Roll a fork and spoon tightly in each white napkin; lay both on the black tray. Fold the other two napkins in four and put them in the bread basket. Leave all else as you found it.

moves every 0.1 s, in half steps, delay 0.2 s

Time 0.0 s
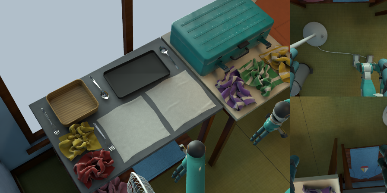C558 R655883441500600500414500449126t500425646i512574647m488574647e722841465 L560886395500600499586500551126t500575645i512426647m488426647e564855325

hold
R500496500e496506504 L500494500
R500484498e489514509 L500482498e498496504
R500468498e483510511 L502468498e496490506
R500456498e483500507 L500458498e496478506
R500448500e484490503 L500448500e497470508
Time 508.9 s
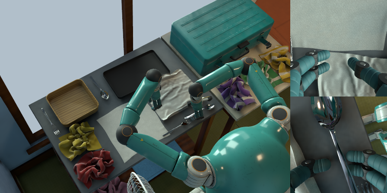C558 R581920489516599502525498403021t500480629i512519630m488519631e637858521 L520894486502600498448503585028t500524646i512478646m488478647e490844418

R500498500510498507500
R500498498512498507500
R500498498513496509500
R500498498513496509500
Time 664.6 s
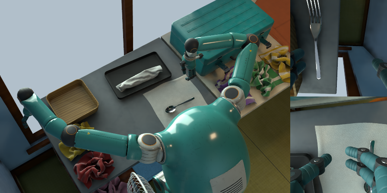C558 R567895533502600498552497414022t500480646i512519647m488519647e639842545 L376904465500600500417500444110t500565646i512437647m488437647e432844416

L500518502
L500518500
L500516500
L500516500
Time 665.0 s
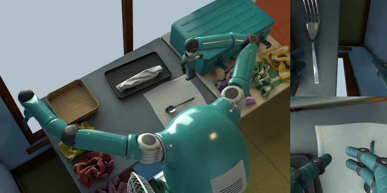C558 R567895533502600498552497414022t500480646i512519647m488519647e639842545 L376908465500600500417500444110t500565646i512437647m488437647e432846416

L500514502
L502514502
L502512502
L502510500
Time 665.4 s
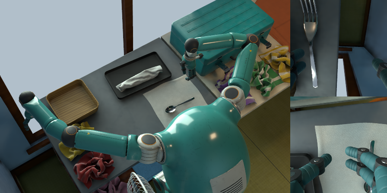C558 R567895533502600498552497414022t500480646i512519647m488519647e639842545 L376911465500600500417500444110t500565646i512437647m488437647e432848417

L502510500
L502508502
L502508502
L502508500
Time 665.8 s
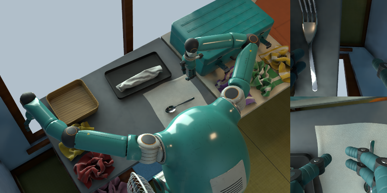C558 R567895533502600498552497414022t500480646i512519647m488519647e639842545 L376914466500600500417500444110t500565646i512437647m488437647e432849416

L500508500
L500506500
L500506500
L500506500
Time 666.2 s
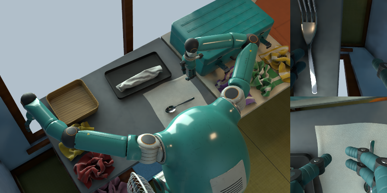C558 R567895533502600498552497414022t500480646i512519647m488519647e639842545 L376915466500600500417500444110t500565646i512437647m488437647e432849416

hold
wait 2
Lt500491500i500509500m500508500
Lt500487500i500512500m500512500
L500500500500502502500i500512500m500512500
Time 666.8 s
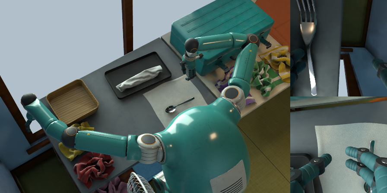C558 R567895533502600498552497414022t500480646i512519647m488519647e639842545 L377916466500600500417500444110t500565646i512437647m488437647e432850416

Li500505500m500505500
Lt500496500i500505500m500505500
Lt500496500i500505500m500504500
Lt500504500i500504500
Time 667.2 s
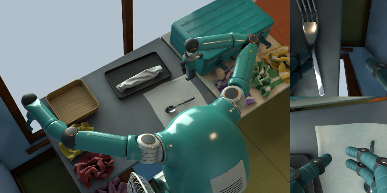C558 R567895533502600498552497414022t500480646i512519647m488519647e639842545 L376916466499600500417499445087t500552646i512448646m488449647e432850416

L500502500t500495500i500510500m500510500
Lt500498499i500501500m500501500
Lt500491500i500506500m500506500
Lt500499500i500497500m500497500
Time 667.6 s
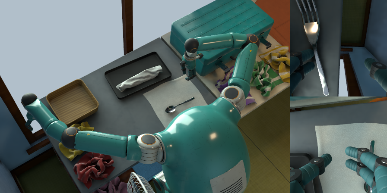C558 R567895533502600498552497414022t500480646i512519647m488519647e639842545 L376916466499600500417499445082t500552646i512453646m488453647e432850416

hold
hold
L504500500m500498500
L508500503502500498500e500490494
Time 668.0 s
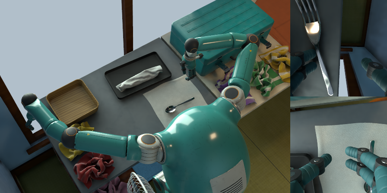C558 R567895533502600498552497414022t500480646i512519647m488519647e639842545 L376916466499600500417499445075t500547646i512455647m488455647e432850416

L508498501
L508498499
L510500495
L511502491
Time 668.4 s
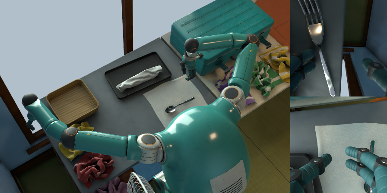C558 R567895533502600498552497414022t500480646i512519647m488519647e639842545 L378916466500600501417500445077t500548646i512453646m488454647e432848415

L509500489
L507500490
L502500494
hold
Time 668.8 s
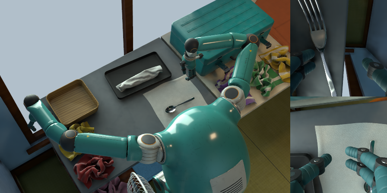C558 R567895533502600498552497414022t500480646i512519647m488519647e639842545 L380916464500600501417500445077t500548646i512453646m488454647e432847411

L498500498
L496500498
L494500498
L494500498
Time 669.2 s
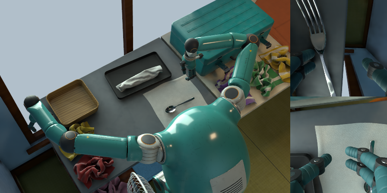C558 R567895533502600498552497414022t500480646i512519647m488519647e639842545 L380916463500600501417500445077t500548646i512453646m488454647e432847410

L494500496
L492500495
hold
L498500498
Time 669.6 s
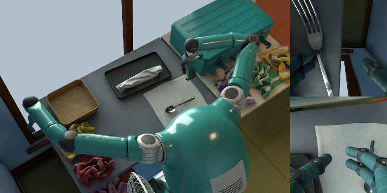C558 R567895533502600498552497414022t500480646i512519647m488519647e639842545 L379916463500600501417501445077t500548646i512453646m488454647e432847410

hold
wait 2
Lt500496498i500504498m500504498
L500500500498500500500t500495497i500505497m500505497
Lt500496497i500506496m500505496
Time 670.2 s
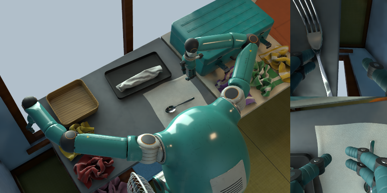C558 R567895533502600498552497414022t500480646i512519647m488519647e639842545 L378916462500600501417501445077t500548646i512453646m488454647e432848410

Lt500498500i500503500m500502500
L500502500t500491499i500507499m500506499
Lt500497499i500502500m500501500
Lt500491497i500506498m500506498
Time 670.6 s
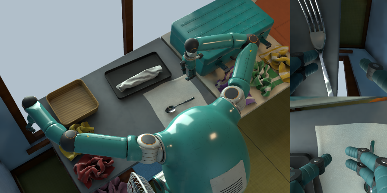C558 R567895533502600498552497414022t500480646i512519647m488519647e639842545 L378916462500600500417500445067t500543644i512459644m488459644e432848411

Lt500488496i500509498m500509498
Lt500488497i500509498m500510498
Lt500493498i500506499m500506499
Lt500512500i500492499m500492499
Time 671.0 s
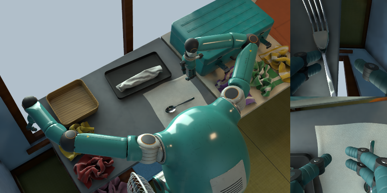C558 R567895533502600498552497414022t500480646i512519647m488519647e639842545 L378917462500600500417500445047t500531640i512467642m488466642e432848411

Li500490500
Li500492498m500492498
L500498502500498500500t500500495i500506489m500505489
L502498502500496498500t500491490i500510490m500510490
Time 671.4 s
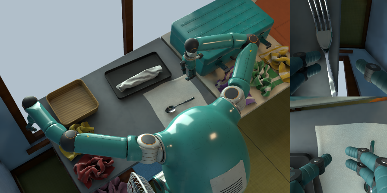C558 R567895533502600498552497414022t500480646i512519647m488519647e639842545 L378917462500600500417500445058t500538640i512463641m488463641e432848411

L504498504502496498500i500511492m500511492
L506498504502496498500t500493494i500509497m500510497
L506500502502496498500t500496498i500511499m500511499
L504500504502496496500t500497499i500506499m500505499
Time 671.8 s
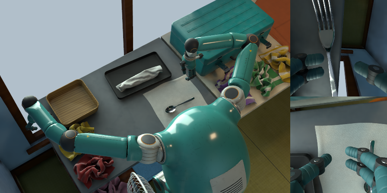C558 R567895533502600498552497414022t500480646i512519647m488519647e639842545 L379916463501600501418501443041t500531631i512472631m488472631e432848411

L504500504t500495500i500505500m500505500
L506500504502496498500t500493500i500504500m500504500
L506500504502494498500t500495500
L504500504502494498500t500496500
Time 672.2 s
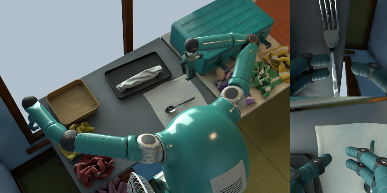C558 R567895533502600498552497414022t500480646i512519647m488519647e639842545 L380916464503600502420504441029t500526630i512480631m488480630e432848411

L504500504502496498500t500496500
L506500504502496498500t500496500
L506500504502494498500t500499499i500502499m500502499
L504500504502494498500i500500501m500500501
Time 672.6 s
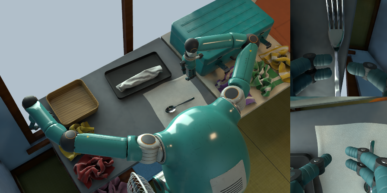C558 R567895533502600498552497414022t500480646i512519647m488519647e639842545 L381916465504600504422506438020t500520630i512483631m488483630e432848411

L502502502500496496500t500499500i500499500m500500501
L502502500500496496500i500499500m500499500
L502502500
L500502500502498500500
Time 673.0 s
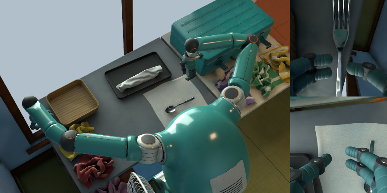C558 R567895533502600498552497414022t500480646i512519647m488519647e639842545 L382916465506600505425508435019t500519629i512483631m488483631e432848411

L500506502
L500508500
L500508500
L500510500
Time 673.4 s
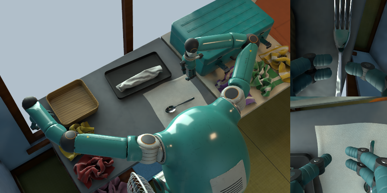C558 R567895533502600498552497414022t500480646i512519647m488519647e639842545 L382917466506600506426509434018t500518629i512483630m488483630e432848411

L500512500
L500512500
L500508500
hold
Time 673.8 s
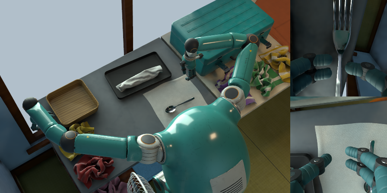C558 R567895533502600498552497414022t500480646i512519647m488519647e639842545 L382919466506600506426509434018t500518629i512483630m488483630e432849411

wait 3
L500502500
hold
L500504500
hold
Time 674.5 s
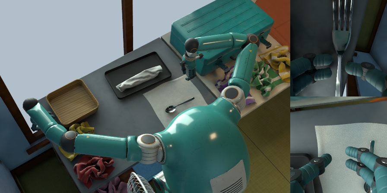C558 R567895533502600498552497414022t500480646i512519647m488519647e639842545 L382920466506600506426509434018t500518629i512483630m488483630e432850411

L500502500
hold
hold
Lt500495500i500505500m500505500
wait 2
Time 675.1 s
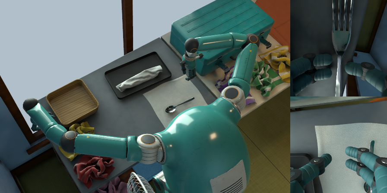C558 R567895533502600498552497414022t500480646i512519647m488519647e639842545 L382921466506600506426509434018t500518629i512483630m488483630e432850411

Lt500497500i500505500m500505500
Lt500497500i500505500m500505500
Lt500497500i500505500
Lt500501500i500505500m500502500
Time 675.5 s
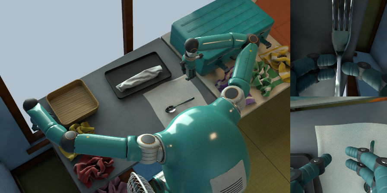C558 R567895533502600498552497414022t500480646i512519647m488519647e639842545 L382921466506600506426509434007t500513629i512489630m488489630e432850411

L500502500t500500499i500501499
Lt500498498i500501498m500502498
L500502500t500495497i500502498m500503498
hold
L500502500i500503499m500503499
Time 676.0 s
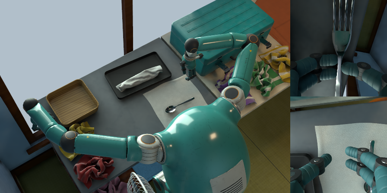C558 R567895533502600498552497414022t500480646i512519647m488519647e639842545 L382921466506600506426509434004t500512629i512491630m488491630e432850411

hold
L500502502
Lt500496499
hold
L500502500
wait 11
L500498500t500497499i500504498m500504498
L502494500
L500492500
L500490500
